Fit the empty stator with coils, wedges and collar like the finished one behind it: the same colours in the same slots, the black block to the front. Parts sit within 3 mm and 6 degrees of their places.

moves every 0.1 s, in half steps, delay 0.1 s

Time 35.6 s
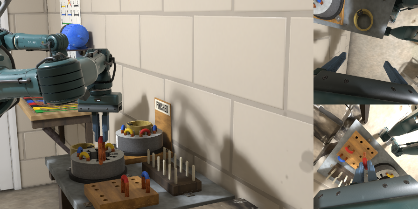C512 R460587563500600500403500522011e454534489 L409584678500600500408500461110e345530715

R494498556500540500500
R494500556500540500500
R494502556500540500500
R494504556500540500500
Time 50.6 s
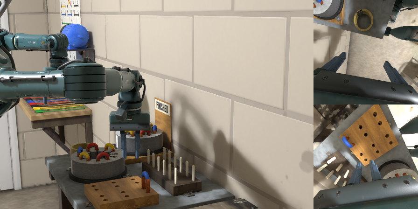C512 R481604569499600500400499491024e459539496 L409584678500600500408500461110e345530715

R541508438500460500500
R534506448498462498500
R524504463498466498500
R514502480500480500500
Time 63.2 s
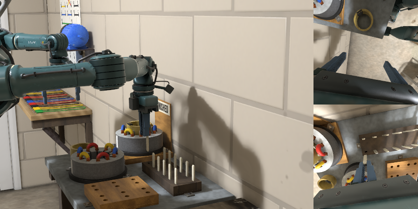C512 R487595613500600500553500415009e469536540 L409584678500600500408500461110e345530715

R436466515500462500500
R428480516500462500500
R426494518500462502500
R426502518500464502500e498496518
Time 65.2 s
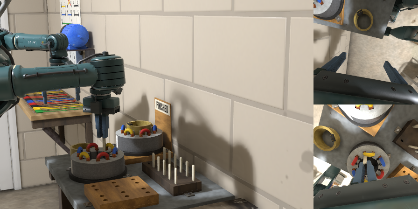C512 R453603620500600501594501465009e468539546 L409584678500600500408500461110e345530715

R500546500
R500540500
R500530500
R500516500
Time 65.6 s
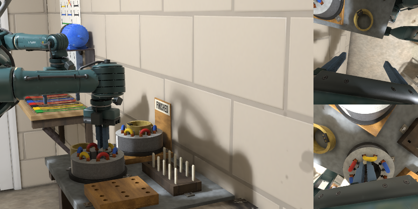C512 R453611620500600501594501465009e468544547 L409584678500600500408500461110e345530715

R500506500
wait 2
R500502500500500500510
R500502500500500500505
hold
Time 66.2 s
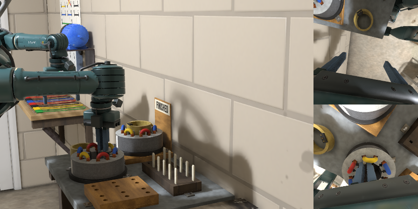C512 R453613620500600501594500465010e468545547 L409584678500600500408500461110e345530715

hold
R500490500e502488502
R500472500e500480500
R500456502e500476498
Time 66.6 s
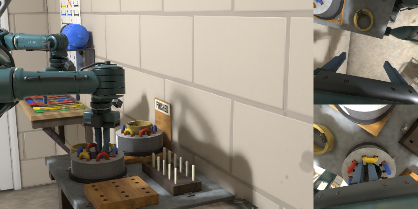C512 R453612620500600501593500465014e468545547 L409584678500600500408500461110e345530715

R500448500e498472498
R513456493498506500506 Le500504500
R534472486498520500500
R553488478500530500500
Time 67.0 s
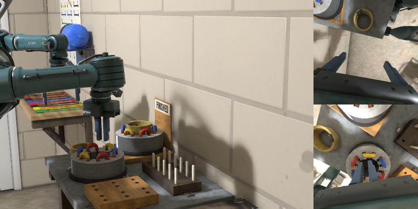C512 R455602620500600500592500462020e468538545 L409584678500600500408500461110e345530716

R564504469500536500500
R570506470500538500500
R570508470500538500500
R570510468500536500500
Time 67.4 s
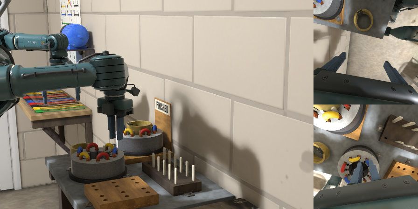C512 R467602615500600500581500442020e469539540 L409584678500600500408500461110e345530715

R570512468500536500500
R572514470498538500500
R570514470498538500500
R563512473500536498500
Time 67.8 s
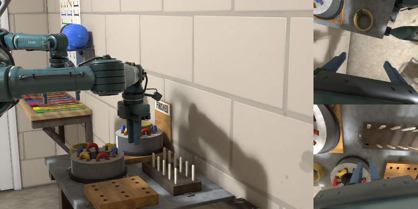C512 R482604608500600500562500422020e469541534 L409584678500600500408500461110e345530716

R551510478500532498500
R532508486500524500500
R515504494500512500500
R504500498
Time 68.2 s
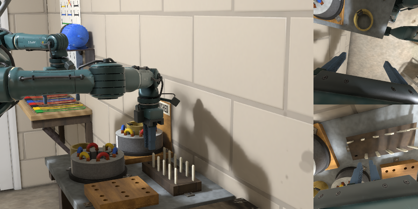C512 R493607603499600500542500409020e469543532 L409584678500600500408500461110e345530716

hold
hold
hold
R498518500
R498534500
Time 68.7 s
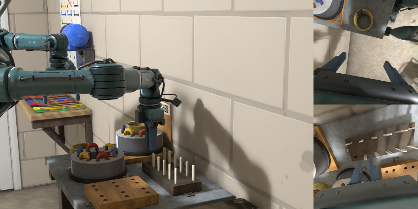C512 R493607603500600500542500409020e469543532 L409584678500600500408500461110e345530715

R498536500
R500524500
R498512500
R500504500
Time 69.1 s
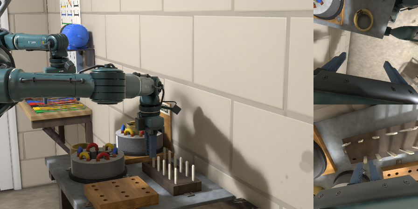C512 R493613603500600500542500409020e469546533 L409584678500600500408500461110e345530715

hold
R500500498500502500480
hold
R500500500
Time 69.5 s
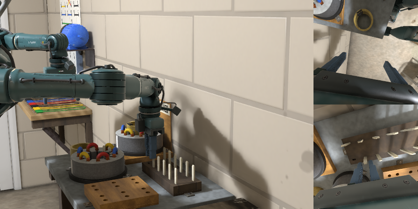C512 R492613603500600500541500409015e469546533 L409584678500600500408500461110e345530715

hold
R500498500e502490504
R500486500
R500470500
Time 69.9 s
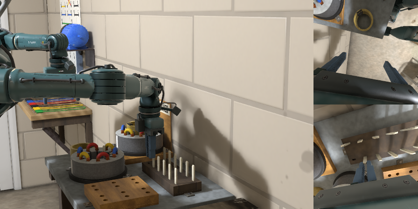C512 R492613603500600500541500409009e469545533 L409584678500600500408500461110e345530715

R500448500
R500430500500498500500
R491422505500494500500
R477428509498490500500
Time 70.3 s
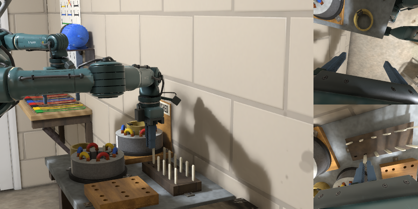C512 R493603603500600500541500409009e469541532 L409584678500600500408500461110e345530715

R453438521498486500500
R430454530500484502500e497470512
R415474535500484502500
R409492536500486500500
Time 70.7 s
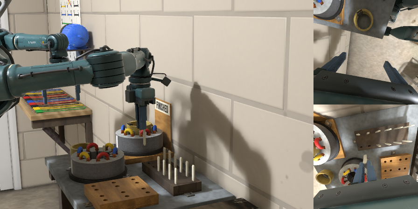C512 R483590607500600500550499413009e469534533 L409584678500600500408500461110e345530715

R409506538500486500500
R413512536500486502500
R428516530500486502500
R445514522500488500500e497498526
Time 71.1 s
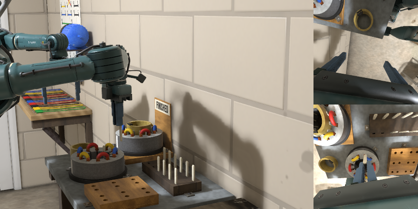C512 R465590614500600499558499419009e468533539 L409584678500600500408500461110e345530716

R470508513500492500500
hold
R500502500
hold
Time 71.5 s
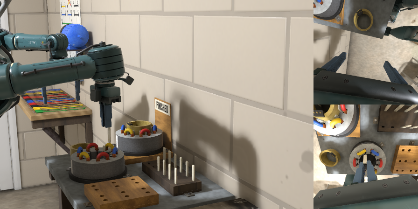C512 R457592617500600499563499423009e468533543 L409584678500600500408500461110e345530715

R500504500
R500518500502500500500
R500536500
R502540498502500500500
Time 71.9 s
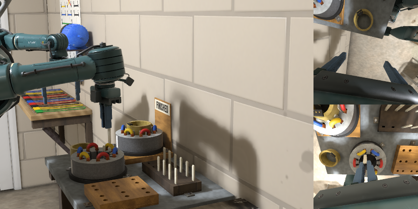C512 R457594617500600500563500423009e468534543 L409584678500600500408500461110e345530715

R502536500
R500536500
R500540500
R500544500
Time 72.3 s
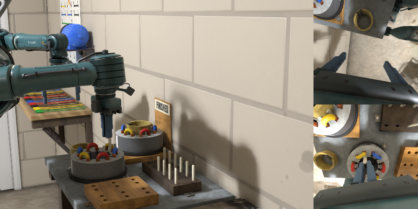C512 R457602617500600500563500423009e468539543 L409584678500600500408500461110e345530715

R500546500
R500540500
R500530498e500508502
R500516500
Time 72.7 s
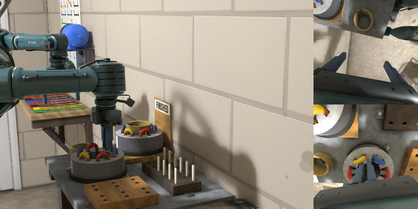C512 R457611617500600501563500423009e469544544 L409584678500600500408500461110e345530715

hold
R500504500
hold
R500504500500500502510
R500504500500500502505
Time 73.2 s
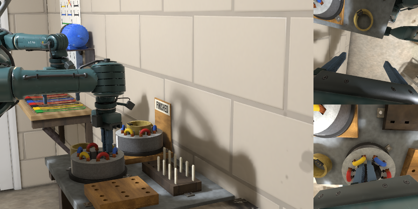C512 R457613617500600501563500423009e469543544 L409584678500600500408500461110e345530715

R500504500500500500500
hold
R500496500
R500480500
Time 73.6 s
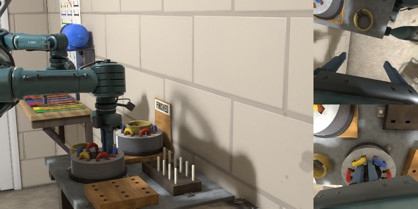C512 R457613617500600501563501423014e469544544 L409584678500600500408500461110e345530715

R500464500
R500452500
R504450496500500500506
R528462483500506500500
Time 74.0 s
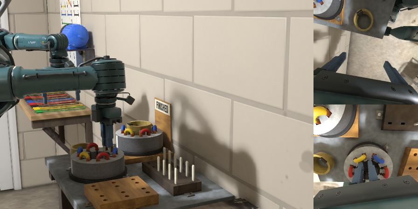C512 R457607617500600501563501423014e469541543 L409584678500600500408500461110e345530715

R554482468500510502500
R575498456500514502500
R584508451500514500500e501502454
R587512448498516500500e499500454
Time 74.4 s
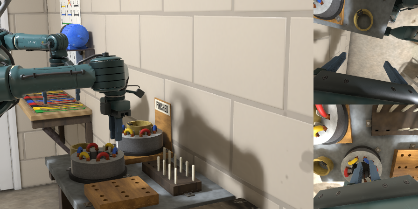C512 R467602612499600501558501419020e469539536 L409584678500600500408500461110e345530715

R585512447500516500500
R585516447500514500500
R584518449498514500500
R571516458498514500500
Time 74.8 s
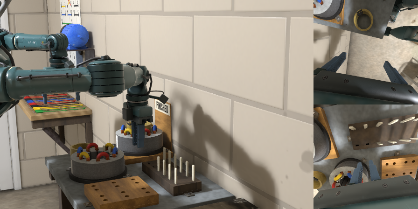C512 R485605601499600501549501413020e469541527 L409584678500600500408500461110e345530716

R552510470500512500500
R528506483500508498500
hold
hold
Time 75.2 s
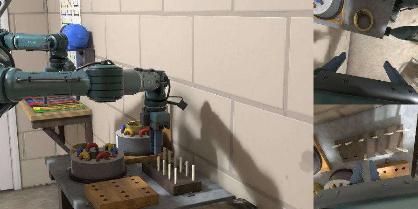C512 R497607594499600500541501409020e469543525 L409584678500600500408500461110e345530715

hold
hold
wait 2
R500500502
hold
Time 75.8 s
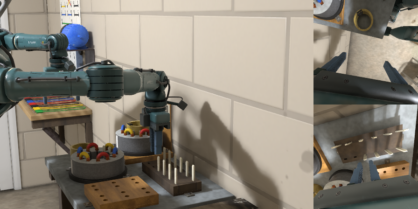C512 R497607594499600500541500409020e469543525 L409584678500600500408500461110e345530715

hold
hold
R500516500
R500532498
R500534498e502508502
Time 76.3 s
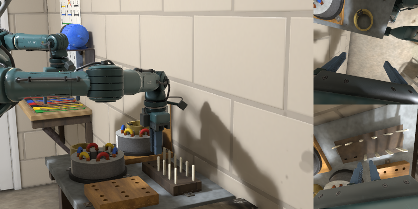C512 R497608594500600500541500409020e469543525 L409584678500600500408500461110e345530715

R500522500
R500510502
R500504500
hold
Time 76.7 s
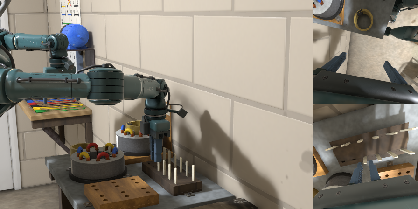C512 R497613594499600500541500409020e469545526 L409584678500600500408500461110e345530715

R500500500500500500480
R500500500
hold
hold
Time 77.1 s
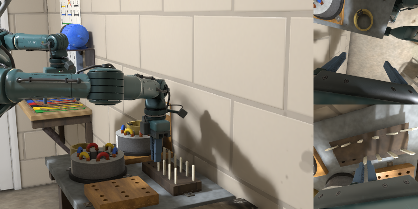C512 R497613594499600500541500409010e469545526 L409584678500600500408500461110e345530715

R500498500
R500488500
R500470500
R500448500
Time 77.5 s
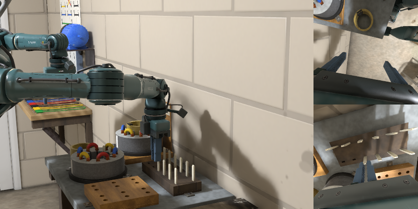C512 R497612594499600500541500409009e469544525 L409584678500600500408500461110e345530715

R498430500500502500500
R489420507500506500500
R474422513500510500500e498458504
R448438528500514500500
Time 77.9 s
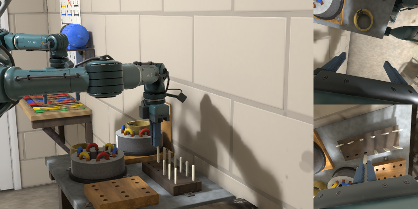C512 R496599594500600500539500408009e468539524 L409584678500600500408500461110e345530715

R425456538500514502500
R412476546500514502500
R406492548498516500500
R406506548500516500500
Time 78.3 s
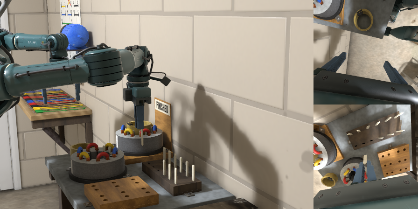C512 R479589603500600500529500404009e468533529 L409584678500600500408500461110e345530715

R410512546500514500500e500492538
R425516538500514502500
R444514530500512502500
R468510516500508502500
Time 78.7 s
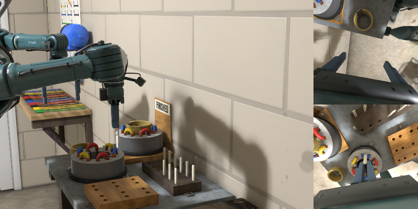C512 R464591611500600499520499402009e468532536 L409584678500600500408500461110e345530715

R489504505
hold
hold
hold
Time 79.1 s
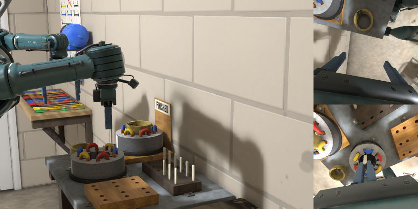C512 R459592613499600499516499401009e468532538 L409584678500600500408500461110e345530715

hold
R502518500502500498500
R502536502
R500542500
R500538500
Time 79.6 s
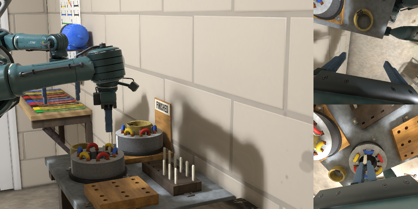C512 R460596613500600500516500401009e468534538 L409584678500600500408500461110e345530715

R500536500
R500540500
R500544500e502518504
R500546500e502518504
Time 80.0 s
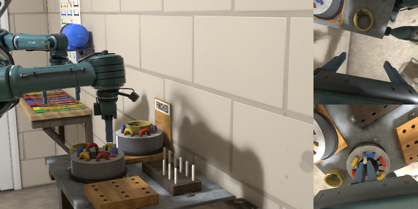C512 R460604613500600500516500401009e469538538 L409584678500600500408500461110e345530715

R500538500e500514502
R500532500
R500516500
R500504500
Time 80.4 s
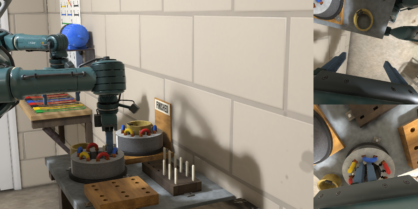C512 R460612613500600500516500401010e469542539 L409585678500600500408500461110e345531715

hold
hold
R500504500500500500510
R500504500500500500504
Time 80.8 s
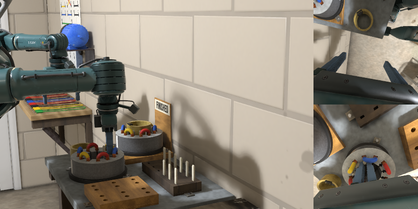C512 R460612613500600500516500401009e469542539 L409584678500600500408500461110e345531715

hold
hold
R500490500
R500474500
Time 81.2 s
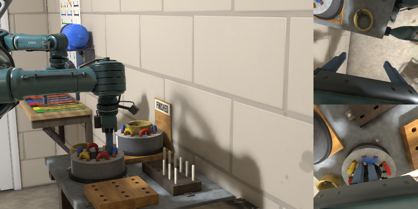C512 R459613613500600500516500401013e469542540 L409584678500600500408500461110e345531715

R500458500
R500448500
R515454490500496500507
R544472471500492500500
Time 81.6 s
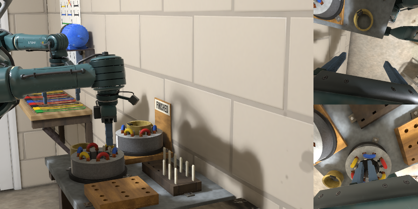C512 R460604613501600501516501401013e469539539 L409584678500600500408500461110e345531715

R570492454500488502500e500494448
R583504443500486502500
R590510438500484500500
R590514438500484500500
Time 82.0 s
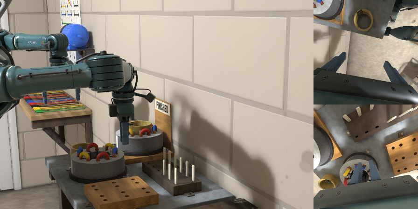C512 R474602603499600501525501403020e469537529 L409584678500600500408500461110e345531715

R592514438500486498500
R592516438500486498500e496506467
R581516445498484500500
R566512455498486500500
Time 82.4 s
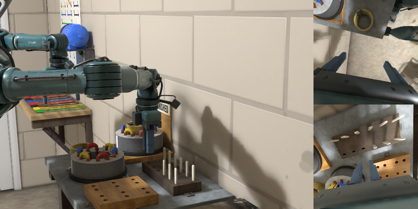C512 R494606590500600501535501407020e468540520 L409584678500600500408500461110e345530715

R539510472500490500500
R517504488
R504500496500498498500
hold
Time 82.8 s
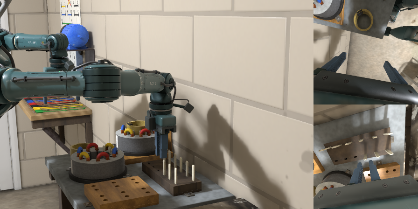C512 R501607585499600501541501409020e467541518 L409584678500600500408500461110e345530715

R500500500
R498510502
R498526502
R500534500498500500500
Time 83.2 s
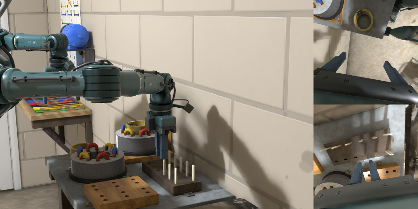C512 R501608585500600501541501409020e467542518 L409584678500600500408500461110e345530715

R500528500
R500518500
hold
hold
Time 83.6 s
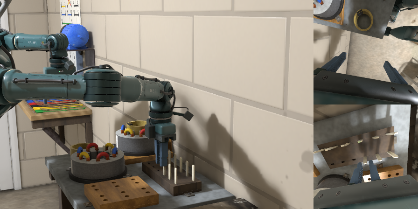C512 R501614585500600500541500409020e468544519 L409584678500600500408500461110e345530715

R500500500500500500480
hold
hold
hold
R500496500
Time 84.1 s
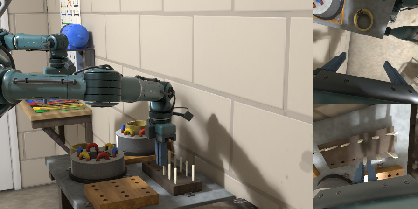C512 R501614585500600500541500409010e468544519 L409584678500600500408500461110e345530715

R500486500
R500470502
R500448502
R498430502500502500500e498462498
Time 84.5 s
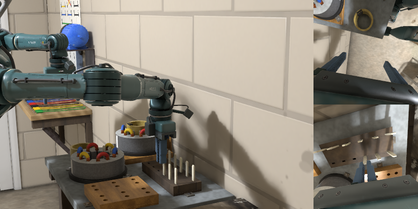C512 R501611585500600500541500409009e468543519 L409584678500600500408500461110e345530715

R489426505500514500500
R479430512500526500500
R457442523500534502500
R435454537500536502500
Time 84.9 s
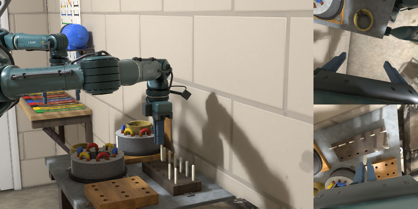C512 R498596586500600500532500405009e467536518 L409584678500600500408500461110e345530716

R423472543500538500500
R416486547500538500500e501482522
R416498547500538500500e503486530
R416504547500538502500e502486532
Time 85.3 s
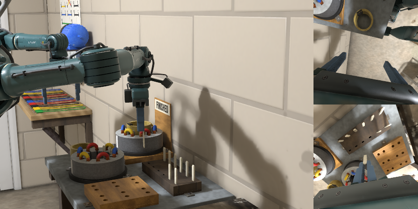C512 R483589595501600500506500400009e467532521 L409584678500600500408500461110e345530715

R416510547500538502500
R418512545500538500500
R431514536500534500500
R448512528502530500500
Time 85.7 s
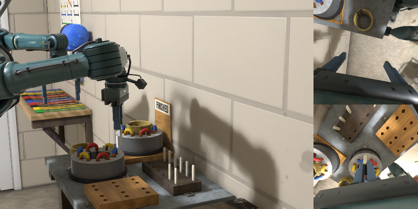C512 R466591604500600499479499402009e468530529 L409584678500600500408500461110e345530715

R472508515502520502500
hold
hold
hold
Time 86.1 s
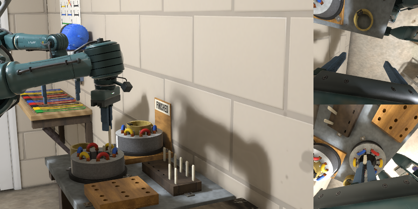C512 R459592608500600500465500406009e468530533 L409584678500600500408500461110e345530716

hold
R502518500498500498500
R502536500
R500542500
